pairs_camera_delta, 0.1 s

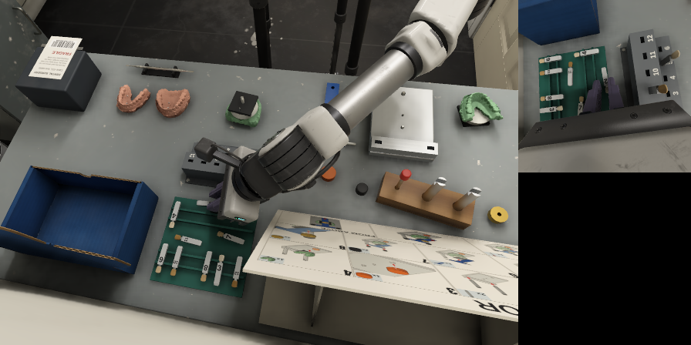R -78 50 622, -53 30 79, 11 -90 42, 13. Base. Camera 609, -9 -42 -90

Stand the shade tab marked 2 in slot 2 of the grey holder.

position x=-4 y=+0 z=+5 rotation rx=+0.0 ry=+0.2 rz=+0.5
